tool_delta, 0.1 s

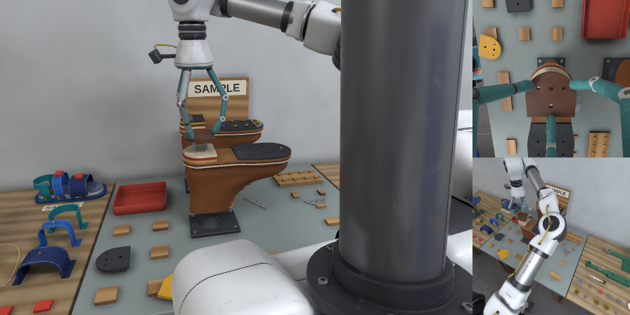R -93 213 690, 0 100 0, 31 0 95, 61, tips 0 -36 199, 32 18 199, -33 19 199. Base. Camera 485, 0 38 93, 100 0 0

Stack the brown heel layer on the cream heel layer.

R500500504500500500485t500510498i487493497m514492497 B500500500
